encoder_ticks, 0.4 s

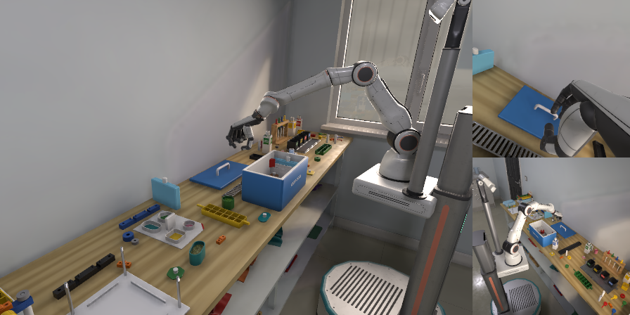R joints -34 32 84 -31 32 34, 694 417 182, 2 11 -99, 98 19 4, 13, tips 25 42 155, 25 92 157, 9 62 106, -14 57 93, -30 56 85. Torso joints 568. Base. Camera -286 1438 666, 65 -67 -35, -71 -70 2
1657,2411,3001,1700,2413,2429,13,25,42,155,25,92,157,9,62,106,-14,57,93,-30,56,85,568,0,0,2048

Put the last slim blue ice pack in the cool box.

1657,2410,3001,1700,2414,2429,13,25,42,155,25,91,157,9,62,106,-14,57,93,-30,56,85,568,-27,117,2048
